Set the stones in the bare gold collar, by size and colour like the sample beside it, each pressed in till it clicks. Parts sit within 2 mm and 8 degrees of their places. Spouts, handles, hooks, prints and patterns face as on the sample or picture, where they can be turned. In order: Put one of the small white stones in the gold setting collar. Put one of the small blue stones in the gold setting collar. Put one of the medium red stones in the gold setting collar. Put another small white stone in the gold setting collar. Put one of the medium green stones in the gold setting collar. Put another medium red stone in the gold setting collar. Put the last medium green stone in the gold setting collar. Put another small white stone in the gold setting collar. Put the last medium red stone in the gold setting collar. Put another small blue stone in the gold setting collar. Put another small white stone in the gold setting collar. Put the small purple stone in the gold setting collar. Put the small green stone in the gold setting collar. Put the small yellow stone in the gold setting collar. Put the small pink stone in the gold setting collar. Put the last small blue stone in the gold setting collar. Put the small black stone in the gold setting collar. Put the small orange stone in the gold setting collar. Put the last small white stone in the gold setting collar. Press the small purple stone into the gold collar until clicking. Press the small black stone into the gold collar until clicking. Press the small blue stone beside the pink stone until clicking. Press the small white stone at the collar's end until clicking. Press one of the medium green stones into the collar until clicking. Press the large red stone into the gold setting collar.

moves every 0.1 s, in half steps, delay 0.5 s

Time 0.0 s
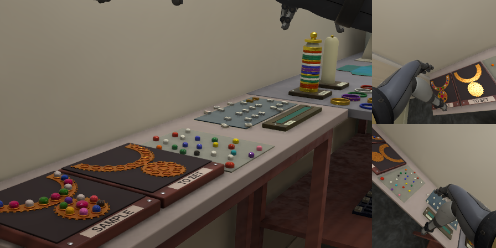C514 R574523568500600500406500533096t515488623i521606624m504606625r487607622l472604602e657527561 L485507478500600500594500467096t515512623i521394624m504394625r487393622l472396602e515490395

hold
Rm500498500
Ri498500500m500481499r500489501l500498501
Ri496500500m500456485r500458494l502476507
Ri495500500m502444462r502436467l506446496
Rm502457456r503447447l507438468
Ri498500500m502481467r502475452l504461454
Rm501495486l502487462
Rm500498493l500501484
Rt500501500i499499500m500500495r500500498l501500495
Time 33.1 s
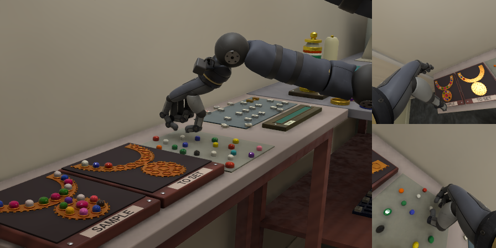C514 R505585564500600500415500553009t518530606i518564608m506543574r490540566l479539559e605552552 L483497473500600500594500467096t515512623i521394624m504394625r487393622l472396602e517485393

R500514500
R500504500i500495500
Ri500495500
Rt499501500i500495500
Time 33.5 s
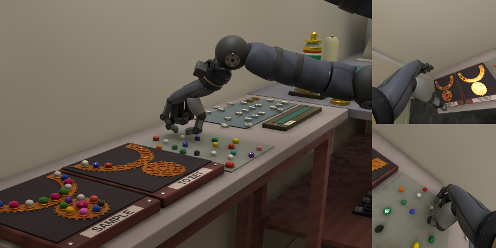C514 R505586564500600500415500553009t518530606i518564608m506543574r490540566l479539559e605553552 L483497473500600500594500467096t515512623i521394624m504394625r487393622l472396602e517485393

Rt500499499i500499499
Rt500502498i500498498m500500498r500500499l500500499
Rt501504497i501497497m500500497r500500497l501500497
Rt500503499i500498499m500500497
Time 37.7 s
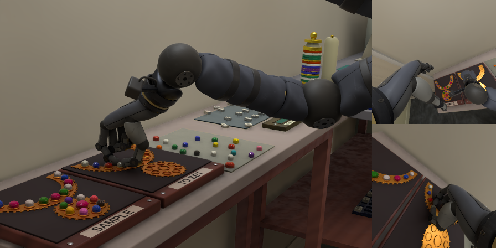C514 R476583497499600500415499553002t518534606i519556608m506545563r489543556l478542551e568555519 L484497473500600500594500467096t515512623i521394624m504394625r487393622l472396602e517485393

R502486499t500499499m500498507r501498506l501499503
R503476503m500498508r500499504l501498505
R514472519m500500506r500498506l500500503
R530474540m500501504l500500503
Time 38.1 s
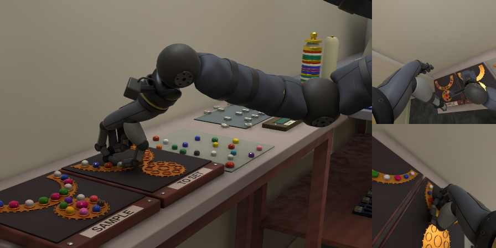C514 R476583497500600500415500553005t518532606i518558607m506545563r489543556l477542552e568555519 L483497473500600500594500467096t515512623i521394624m504394625r487393622l472396602e517485393

R544482563500502500500r500498503
R553490576r500500502
R558496579500502500500m500500501l501500501
R558498579
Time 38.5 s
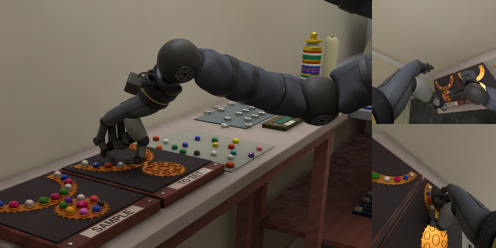C514 R476581497500600500415500553011t518528606i518565607m506543569r490542560l478540554e568554519 L483497473500600500594500467096t515512623i521394624m504394625r487393622l472396602e517485393

R557498578502502499500e561498558
R557500578l500499501
R557500578499502498500
R558502579499504498500
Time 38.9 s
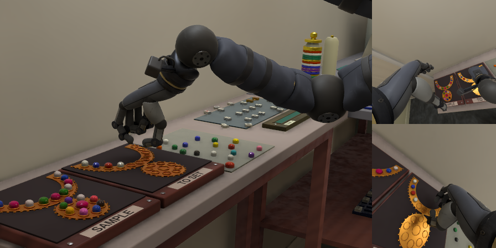C514 R484576507499600500416500554011t518529606i517566608m506544573r490540565l478540558e576555529 L483497473500600500594500467096t515512623i521394624m504394625r487393622l472396602e517485393

R557504580
R556506579500502500500l501500500
R556510576500502500500
R556514576e574480533
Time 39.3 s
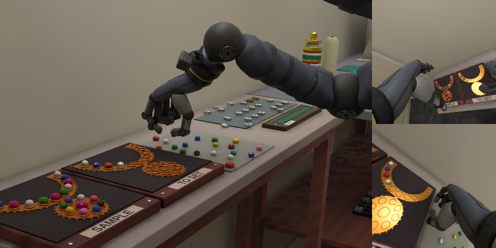C514 R498576527499600501416499555011t518529606i517566608m506544574r490540566l479540559e590556542 L483497473500600500594500467096t515512623i521394624m504394625r487393622l472396602e517485393

R551524567500502500500e568480526
R539532554
R522534531500502500500
R509528513
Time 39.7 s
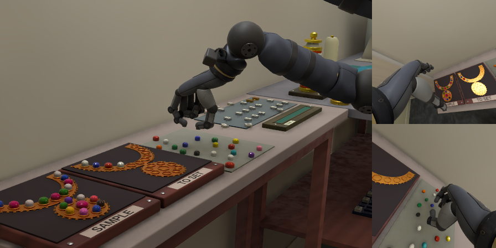C514 R511577545500600500417500557011t518529606i517566608m506544574r490540566l478539559e606555551 L483497473500600500594500467096t515512623i521394624m504394625r487393622l472396602e517485393

R503516503
hold
hold
R500510500t500504500i501496500
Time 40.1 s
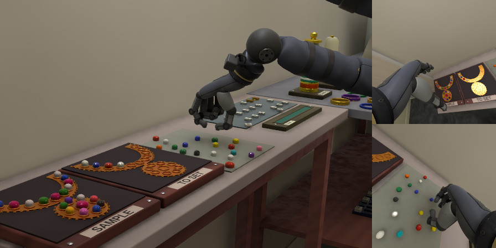C514 R522582559500600500418500557011t518529606i517566608m506544574r490540566l479539559e620551556 L483497473500600500594500467096t515512623i521394624m504394625r487393622l472396602e517485393

R500518500t500505500i501495500
R500514500
Ri500495500
Ri500495500
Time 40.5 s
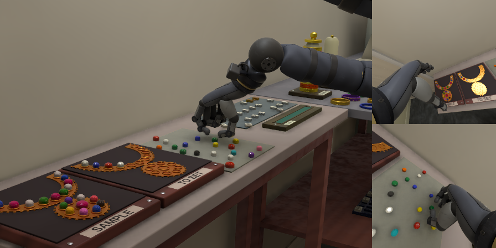C514 R523586561500600500419500558011t518529606i517566608m506544574r490540566l479539559e623552556 L483497473500600500594500467096t515512623i521394624m504394625r487393622l472396602e517485393

Rt500501500i500495500
Rt500498500i500499500
R500500500t500501498i500498498m500500499r500500499l500500499
Rt500503498m500500497r500500497l500500497
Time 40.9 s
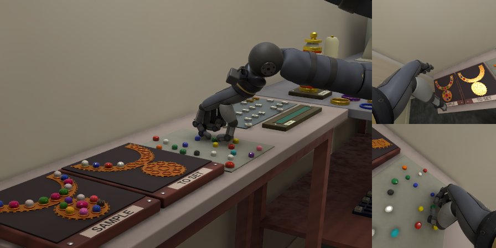C514 R523589561500600500419500558005t518533606i518561608m506544574r490540566l479539559e623553556 L483497473500600500594500467096t515512623i521394624m504394625r487393622l472396602e517485393

Rt501504498i501496498
R500496500m500500497r500500497
R497482497500498500500t500504498i501495498m500500497r500500497l501501498
R494464490500494500500m500500497l501501498
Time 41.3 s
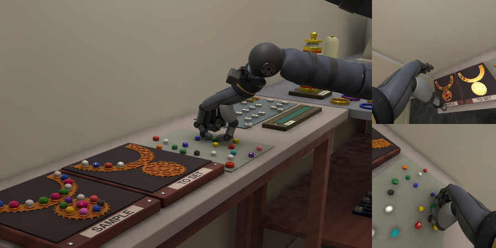C514 R523588561500600500419500558003t518533607i518558608m506544574r490540566l479539559e623553556 L483497473500600500594500467096t515512623i521394624m504394625r487393622l472396602e517485393

R478454466500490500500m500500497r500500497l501501498
R461454444500488500500t500504498m500500497r500501497l500500498
R450464427502488499500
R444478421502488499500m500500497r500501497l500500498
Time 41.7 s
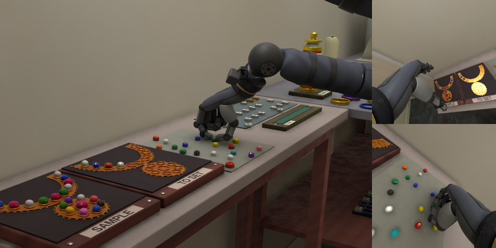C514 R523588561500600500419500558003t518533606i519558608m506544571r490540563l479539557e623553556 L483497473500600500594500467096t515512623i521394624m504394625r487393622l472396602e517485393

R444488421500486500500
R446492420498486501500
R446496420500488500500m500501498r500501499l500501499
R446498420500488500500
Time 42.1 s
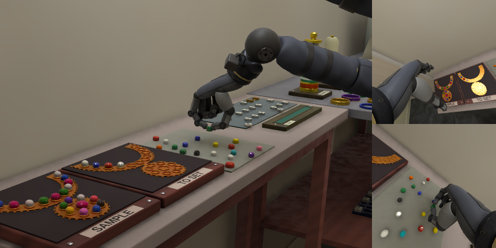C514 R518579554500600500415500553002t517534606i519558608m507544567r490541560l479540554e616552555 L483497473500600500594500467096t515512623i521394624m504394625r487393622l472396602e517485393

R445498418500488500500e439500463
R445500418498488501500
R444502421500488503500
R446504423501488502500
